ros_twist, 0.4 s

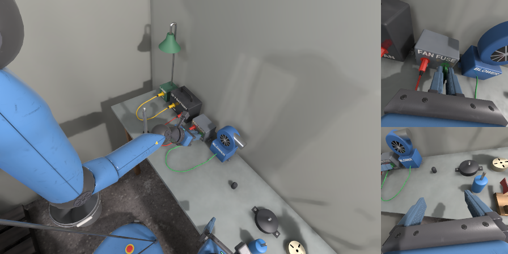R 389 -49 930, 70 33 -64, 38 -92 -6, 94. L 527 340 872, 82 5 -57, 16 -98 13, 13. Camera 173 -36 1554, 40 49 -77, 86 -49 14

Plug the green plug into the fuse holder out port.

right_twist: {linear: {x: 0.000, y: 0.000, z: 0.000}, angular: {x: 0.00, y: 0.00, z: 0.00}}
right_gripper: {position: 0.094}
left_twist: {linear: {x: 0.024, y: 0.006, z: 0.001}, angular: {x: 0.00, y: 0.00, z: 0.00}}
left_gripper: {position: 0.000}
